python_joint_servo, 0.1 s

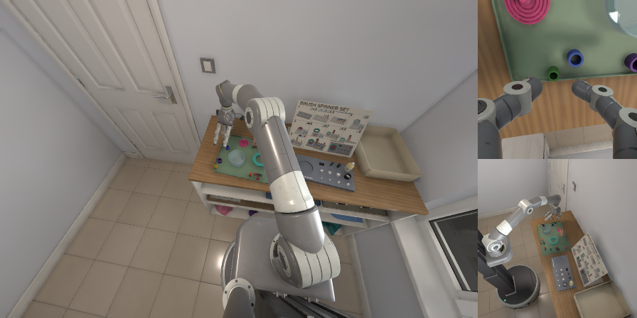R joints -21 62 10 55 -30 78 -159, 701 324 985, -5 1 -100, -97 23 5, 33, tips 0 -29 176, 30 123 158, 0 27 178, -30 122 159. Torso joints 867. Base. Camera 11 166 1724, 56 7 -83, 13 -99 0
arm.servo_j([-0.373, 1.081, 0.179, 0.961, -0.524, 1.357, -2.773])
arm.gripper.move(0.033)
arm.move_thumb(0.000, -0.029, 0.176)
arm.move_index(0.030, 0.123, 0.158)
arm.move_middle(0.000, 0.027, 0.178)
arm.move_ring(-0.030, 0.122, 0.159)
torso.move(0.867)
base.move(0.000, 0.000, 0.000)

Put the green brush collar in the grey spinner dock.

arm.servo_j([-0.402, 1.171, 0.183, 0.871, -0.537, 1.348, -2.781])
arm.gripper.move(0.032)
arm.move_index(0.030, 0.125, 0.157)
arm.move_ring(-0.030, 0.125, 0.156)
